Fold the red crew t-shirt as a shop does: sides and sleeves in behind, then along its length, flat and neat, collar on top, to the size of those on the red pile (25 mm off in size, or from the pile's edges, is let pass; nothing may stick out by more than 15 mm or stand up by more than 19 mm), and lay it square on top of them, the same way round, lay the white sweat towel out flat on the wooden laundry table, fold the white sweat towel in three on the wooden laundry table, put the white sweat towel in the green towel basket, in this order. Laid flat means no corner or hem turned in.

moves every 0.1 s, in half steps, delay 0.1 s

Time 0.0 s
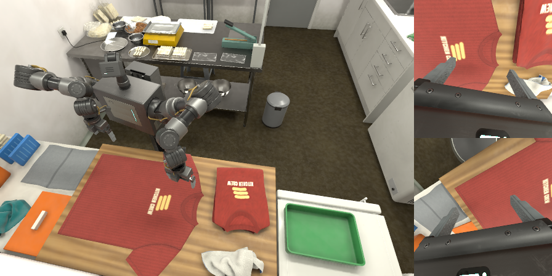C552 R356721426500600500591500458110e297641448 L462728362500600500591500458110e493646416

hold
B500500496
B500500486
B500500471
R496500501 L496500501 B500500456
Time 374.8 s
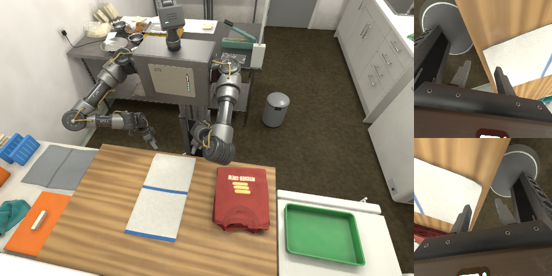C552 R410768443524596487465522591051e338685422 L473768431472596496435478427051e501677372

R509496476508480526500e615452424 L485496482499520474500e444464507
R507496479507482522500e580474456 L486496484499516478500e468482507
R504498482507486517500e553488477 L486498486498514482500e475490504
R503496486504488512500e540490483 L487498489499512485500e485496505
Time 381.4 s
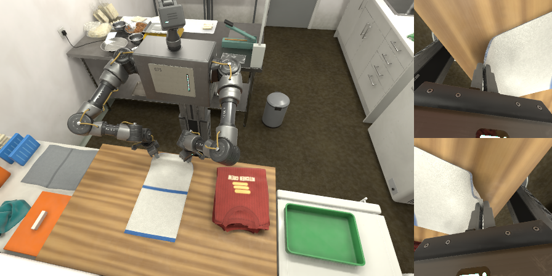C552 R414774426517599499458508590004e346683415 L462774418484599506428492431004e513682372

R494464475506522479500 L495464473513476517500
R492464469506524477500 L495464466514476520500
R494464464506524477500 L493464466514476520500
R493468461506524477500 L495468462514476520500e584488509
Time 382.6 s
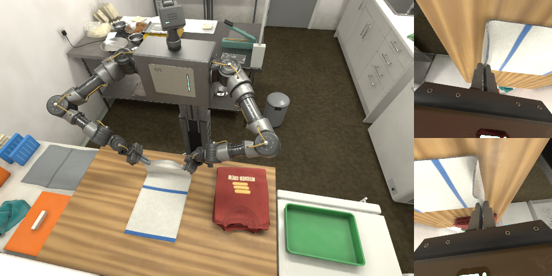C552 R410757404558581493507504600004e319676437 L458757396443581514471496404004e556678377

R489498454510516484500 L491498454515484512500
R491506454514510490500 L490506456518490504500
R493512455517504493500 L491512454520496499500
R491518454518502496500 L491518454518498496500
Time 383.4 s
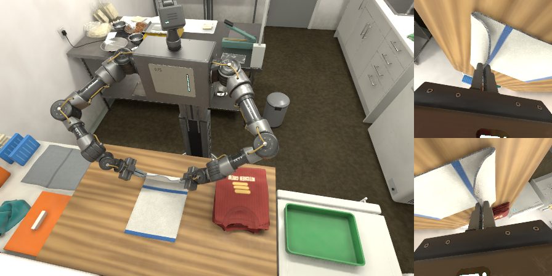C552 R406761386568573501518482597004e326679430 L455761377437573525482518403004e552680377

R494530464518500498500 L494528464517498495500
R493532466515500499500 L493530466514500497500
R493534466516502497500 L495534466516500497500
R494536470516500497500 L494536468516500497500
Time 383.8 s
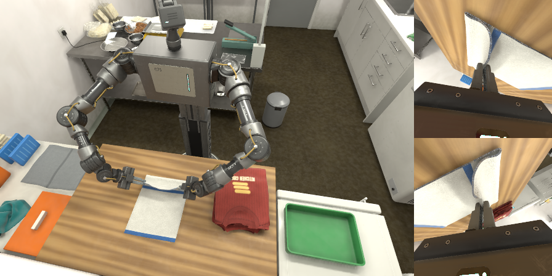C552 R405766379570571509517471594004e335681422 L454767370438571533483529406004e543682374

R494534470516500497500 L494534470517500495500
R495532473515500499500 L495532473515500495500
R494530475515502499500 L496530475514498497500
R497526480513500498500 L497526480511500498500
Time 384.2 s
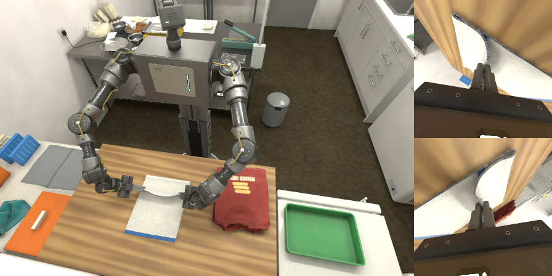C552 R404773373571568517517460590004e349685415 L453773364440569541484540410004e531686373

R498520482509500499500 L497520484509500499500
R498514487507500498500 L498514487507500498500
R497512490506500500500 L499512491507500498500
R498510493504500499500 L498510493505500498500
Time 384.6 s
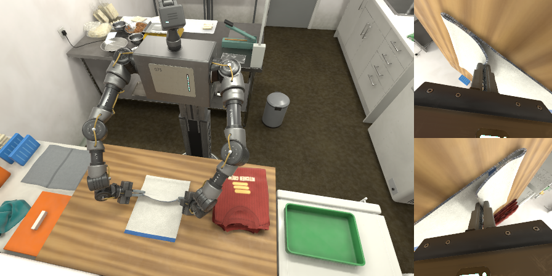C552 R403778369572566521516454587004e363689410 L452778360440566545485546413004e521689374

R498506493504500499500 L498506495
L499504497503500499500
hold
hold
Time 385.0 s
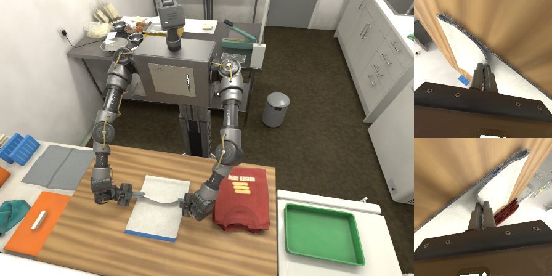C552 R403779368572565524516451586004e370693409 L452779359441566547485548414004e516690375

hold
hold
R501502504 L504500501
R500502506500500500510 L505500504499500502510
R497502508500500500507 L505500504499500502507
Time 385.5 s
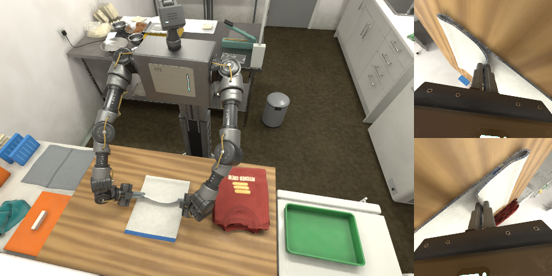C552 R403779368572565523516451586004e370693409 L452779359441565547485549414004e516690375

L503500503
hold
hold
hold
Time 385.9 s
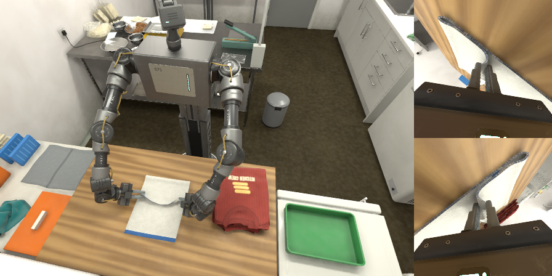C552 R402779369572565523516451586014e369693409 L453779359441565547484548414011e517691375

hold
hold
hold
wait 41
R498500499500500500511 L500500500500500500511
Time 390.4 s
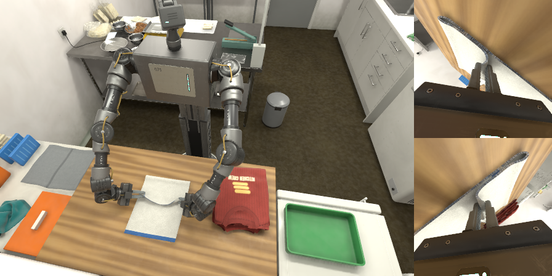C552 R403779369572565523516451586011e369693409 L453779359441565547484548414011e517691375

R496500499 L503500497
R494500498498500499512 L504500495500500500518
R491500495497500501500 L505500491
R486500491496500501500 L509500488496500501500
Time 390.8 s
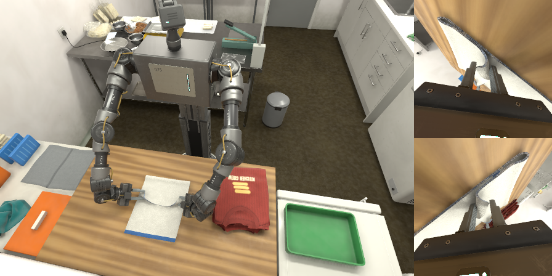C552 R402779368573565523516452586029e369693409 L453780359441565547484548414029e517691375

R483500488493500502500 L512500483493500502500
R479502486491500501500 L516500478490500503500
R476500483489500502500 L518502475489500502500
R473502482486500503503 L521502471487500502503
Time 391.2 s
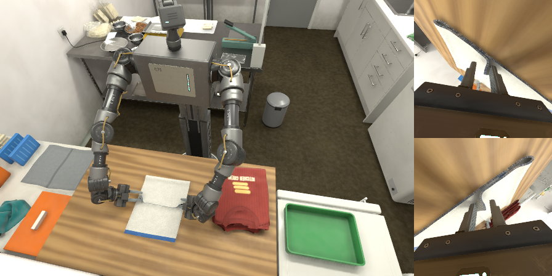C552 R398780366572567520516456588029e369693410 L456780355440566544484544412029e518690375

R470500478484500503500 L521502471486500503500
R469502480484500503500 L519500471484500503504
R471500481484500503500 L518498473482500502500
R475494482482500504508 L518494473480500503507
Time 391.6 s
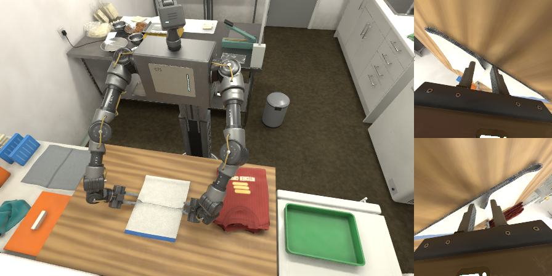C552 R392780362571570513517466592032e366693410 L460780349439570537483534408033e521689374

R478484486480500508500 L516484478480500501500
R481470489481498512506 L514470484478502496506
R488454491481496517500 L506454489476502491500
R495444496481496523506 L502444494473504486506
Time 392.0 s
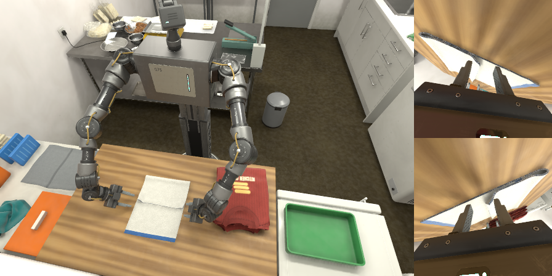C552 R388776359566575504518479596046e356687412 L463776345440575527482521404046e530685373

R501438496482498527500 L497440497475504480500
R506436494485498531500 L491438497475504476500e512426485
R511442493488498532500 L486442497477502475500e492428482
R513448492490498533500 L486448497480500474500
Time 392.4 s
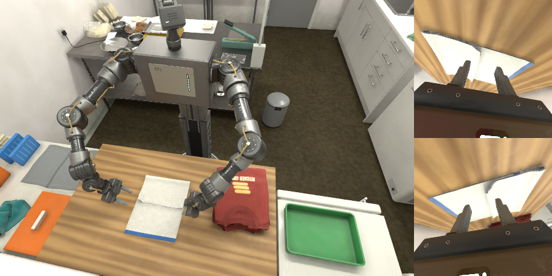C552 R389764358551586495519494598052e341674415 L462764344451586514482506402052e537673370

R515458495497498533500 L486458497485500471500
R511468493502498529500 L488468498491502471500
R506482496504500518500 L494482498496502482500
hold
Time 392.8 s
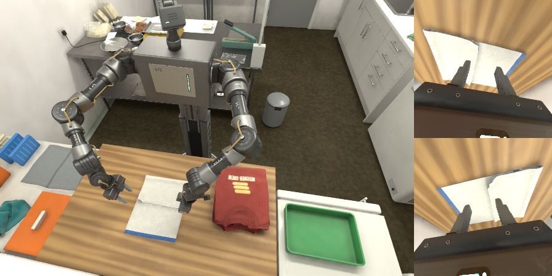C552 R391756356532595494518500598052e343664412 L459756344468595506482500402052e530661367

hold
hold
R511514504501498509500 L491512507499500491500
R519530507504498518500 L481528517498498482500
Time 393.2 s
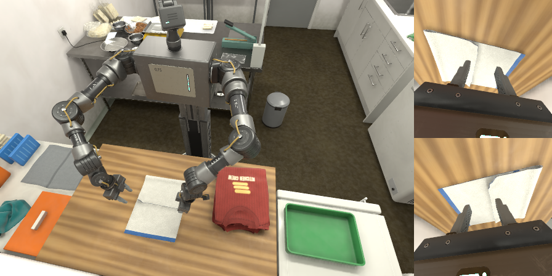C552 R391756356530595494519500598052e345663411 L459756344469595505482500402052e528660367

R530550511504500523500 L470548523496500475500
R534560512506500525500 L470562523495500473500
R539568514505500527500e586530469 L467568526495500473500
R538568514505500527500e593532472 L469568527494500475500
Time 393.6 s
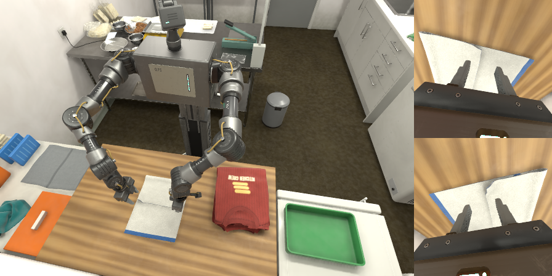C552 R397766358515599498518500598052e355667406 L454766348486599503482500402052e514664367

R530564511503500522500 L477562522495500479500
R521556507503500516500 L486554514495500483500
R504542501501500509500 L496542501497500490500
R493532495 L503534492499500496500
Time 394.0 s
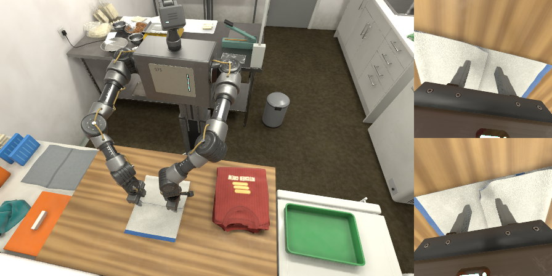C552 R402778360501600500518500598052e371674402 L449778352499600500482500402052e497672371

R483522489 L511522483
R479514486 L516514480
R476508483 L519508477
R479506486 L516506478
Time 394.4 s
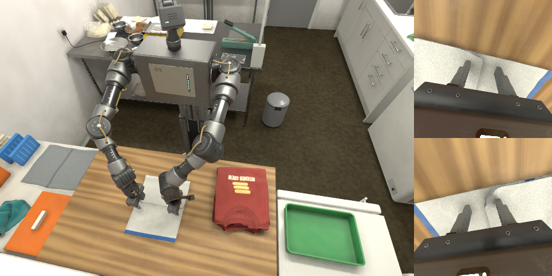C552 R399783358500600500518500598052e374678402 L452783348500600501482501402052e494676373

R484508490 L510508484
R491510495 L505510493
R496510499 L501510498
R498508499
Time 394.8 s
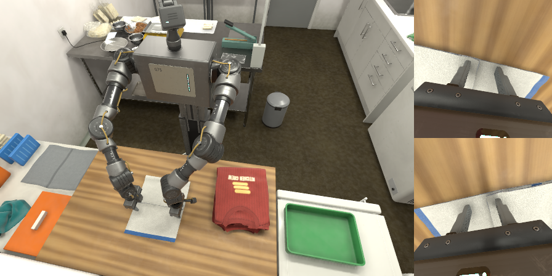C552 R396784356501600500518500598052e376679402 L453784346500600501482501402052e494677374

L501506498
hold
hold
R498502499 L501502498
R498488499 L501488498
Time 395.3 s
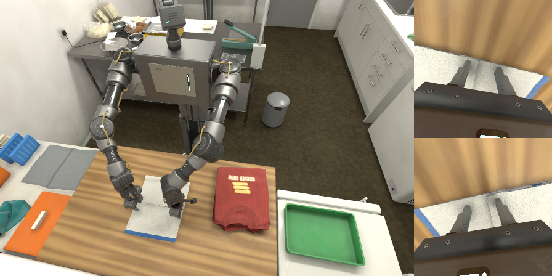C552 R396784356501600500518500598052e376680402 L453784346500600501482501402052e494678374

R499472497 L501470498
R498448493 L500448494e514454484
R500434489 L498434489e510444484
R498430482 L495432483
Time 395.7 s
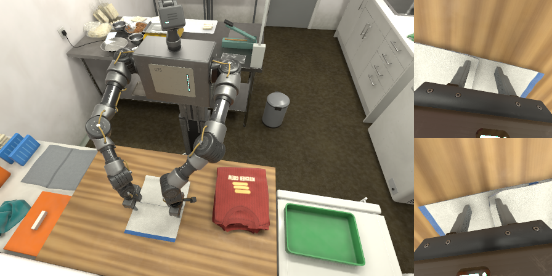C552 R396780356500600500518500598052e373676402 L453779345500600500482500402052e496673372

R499442480 L494442481
R499458480 L494458481
R500474483 L493474483
R500488489 L497488490
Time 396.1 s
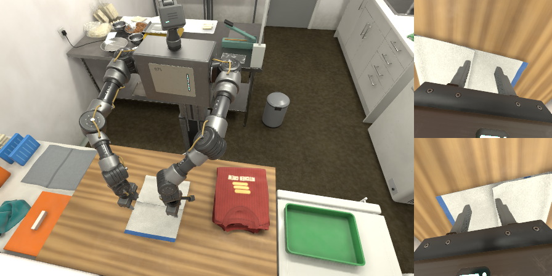C552 R396767352500600500518500598052e372668400 L453767342500600500482500402052e496665370

R499494496
L500498500
hold
hold
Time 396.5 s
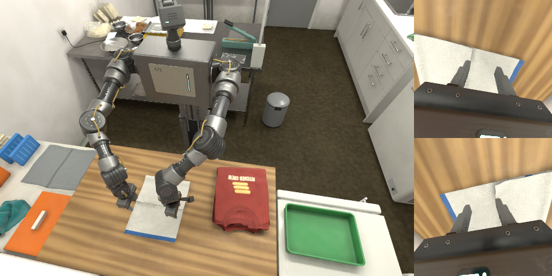C552 R396766351500600500518500598052e373667400 L452766340500600500482500402052e495664370

B504500500
B514500500
B528500500
B541500500
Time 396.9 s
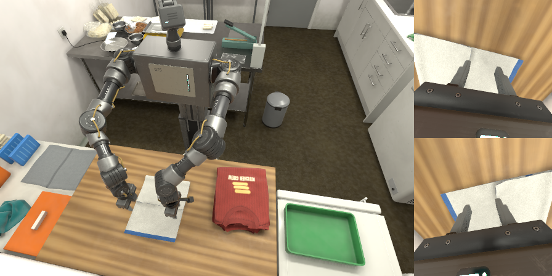C552 R395765349500600500518500598052e373667398 L452765339500600500482500402052e494664368

B549500500
B552500500
B550500500
B541500500
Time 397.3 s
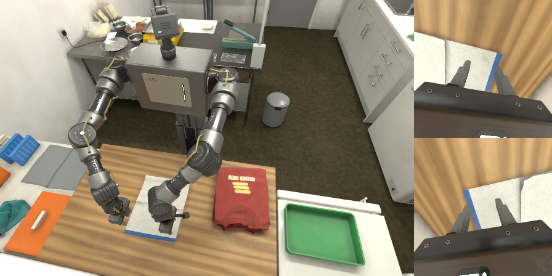C552 R391766330500600500518500598052e368667379 L447766319500600500482500402052e490664350

B528500500
B513500500
hold
hold
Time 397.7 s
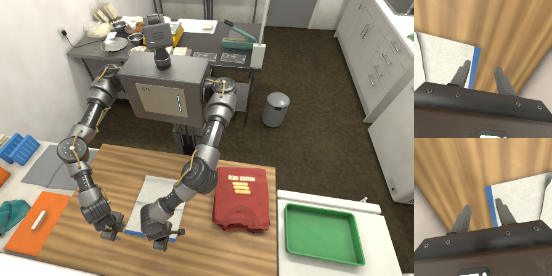C552 R388767316500600501518499598052e366667367 L444767306500600501482501402052e487664338

R503494510
hold
hold
hold
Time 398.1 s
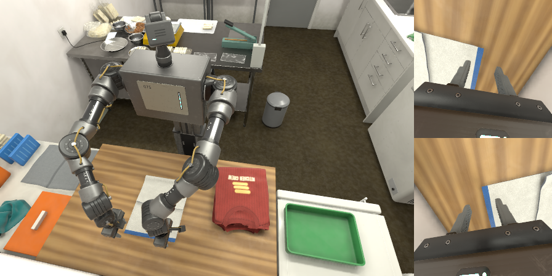C552 R388765319500600500518500598052e366667367 L445765309500600500482500402052e487664338

hold
hold
hold
hold
